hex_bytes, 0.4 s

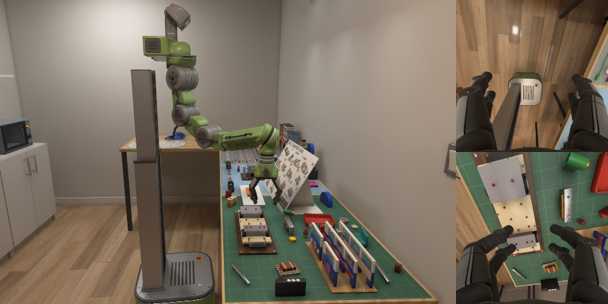R 147 463 1111, -1 100 -5, 99 0 -14, 59, tips 18 -38 146, 18 38 147, -18 38 147, -18 -37 147. L -321 401 2169, 0 100 0, 99 0 14, 126, tips 18 74 147, 18 -74 147, -18 -74 147, -18 74 147. Base. Camera 1407, 0 24 97, 100 0 0

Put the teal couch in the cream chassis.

7FD8048048008008008718008008008008008008008008008008008007FB8047FE800800800000800800800800800800800800800800800800B0C353953
